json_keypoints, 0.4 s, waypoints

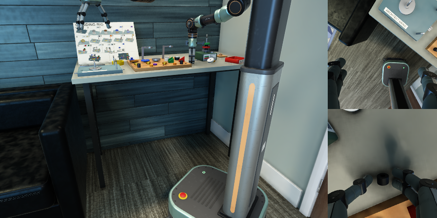R 435 -404 867, 0 0 -100, -51 86 0, 34, tips 0 -26 146, 12 25 147, -12 25 147. L 563 239 1105, 0 0 -100, 0 -100 0, 126, tips 0 75 145, 12 -74 147, -12 -74 147. Base. Camera -300 840 1124, 57 -72 -39, -79 -62 -1
{"right": {"points": [434.7, -403.8, 987.4, 448.7, -427.6, 867.5, 420.9, -381.0, 867.3], "thumb": [0.0, -26.4, 145.7], "index": [11.5, 25.1, 146.7], "middle": [-11.5, 24.9, 146.9]}, "left": {"points": [563.0, 239.0, 1224.9, 563.0, 166.1, 1104.8, 563.1, 312.2, 1105.1], "thumb": [0.0, 75.1, 145.4], "index": [11.5, -74.1, 146.5], "middle": [-11.5, -74.1, 146.5]}, "base": [0.0, 0.0, 0.000]}

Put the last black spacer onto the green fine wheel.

{"right": {"points": [436.4, -403.6, 987.2, 446.8, -422.3, 867.3, 425.9, -385.8, 867.2], "thumb": [0.0, -19.5, 145.7], "index": [11.5, 20.1, 146.7], "middle": [-11.5, 18.8, 146.9]}, "left": {"points": [562.8, 238.9, 1225.1, 562.8, 166.1, 1104.9, 562.8, 312.2, 1105.2]}, "base": [0.2, -0.1, 0.000]}
